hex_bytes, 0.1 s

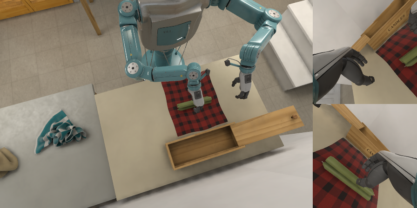R 210 906 254, 0 100 0, 27 0 -96, 37, tips 15 21 125, 21 73 126, 4 73 126. L 417 853 312, 0 100 1, -26 -1 96, 49, tips 15 -15 124, 21 -79 125, 4 -79 125. Base. Camera 1812, 0 96 27, 100 0 0

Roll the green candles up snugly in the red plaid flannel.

73E8E08128008008007D08008008008008008008008008008D47648648008008007E5800800800800800800800800800800800800
